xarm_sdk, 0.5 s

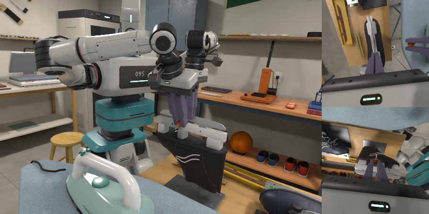R 513 -113 309, -9 42 -90, -98 -21 -1, 14. L 460 -4 295, 1 0 -100, 20 -98 0, 2. Base. Camera 930 -586 517, -71 66 -26, 67 74 5
right.set_servo_cartesian([513.1, -113.4, 309.2, -179.6, 25.5, -77.5])
right.set_gripper_position(94)
left.set_servo_cartesian([459.6, -3.6, 295.0, 179.8, -0.6, 11.6])
left.set_gripper_position(14)
base.move(0.0, 0.0, 0.0)

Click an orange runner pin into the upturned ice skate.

right.set_servo_cartesian([513.0, -113.4, 309.4, -179.6, 25.5, -77.5])
right.set_gripper_position(1)
left.set_servo_cartesian([458.3, -2.9, 272.3, 179.8, -0.6, 11.6])
left.set_gripper_position(1)
base.move(0.0, 0.2, 0.0)
